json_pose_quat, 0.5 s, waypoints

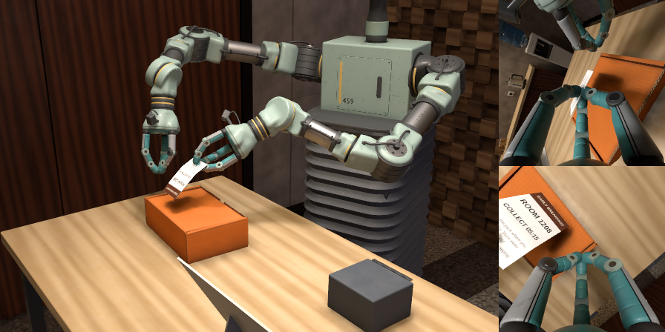R 635 -320 152, 34 16 -93, -4 -98 -19, 0, tips 0 -7 146, 6 4 147, -7 4 147. L 615 -202 182, 64 -61 -45, -76 -51 -40, 0, tips 0 6 145, 7 -4 146, -6 -3 146. Base. Camera 1658 651 657, -78 -53 -34, -56 83 -1
{"right": {"position": [0.635, -0.320, 0.152], "rotation": [0.089, -0.981, 0.037, -0.168], "gripper": 0.000, "thumb": [0.000, -0.007, 0.146], "index": [0.006, 0.004, 0.147], "middle": [-0.007, 0.004, 0.147]}, "left": {"position": [0.615, -0.202, 0.182], "rotation": [0.078, 0.699, -0.489, 0.516], "gripper": 0.000, "thumb": [0.000, 0.006, 0.145], "index": [0.007, -0.004, 0.146], "middle": [-0.006, -0.003, 0.146]}, "base": [0.000, 0.000, 0.000]}

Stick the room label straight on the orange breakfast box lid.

{"right": {"position": [0.646, -0.302, 0.149], "thumb": [0.000, -0.004, 0.145], "index": [0.001, 0.002, 0.144], "middle": [-0.003, 0.002, 0.145]}, "left": {"position": [0.607, -0.198, 0.131], "rotation": [0.100, 0.706, -0.469, 0.521], "gripper": 0.007, "thumb": [0.000, -0.007, 0.137], "index": [-0.011, 0.006, 0.133], "middle": [0.013, 0.008, 0.133]}}
